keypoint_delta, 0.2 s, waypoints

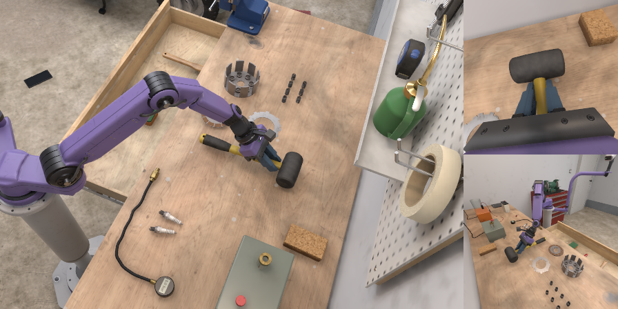R 219 1052 596, 66 70 -27, -38 0 -92, 23. Camera 1260, 8 86 51, 100 -9 0

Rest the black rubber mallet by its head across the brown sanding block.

R564456412470488414475487464
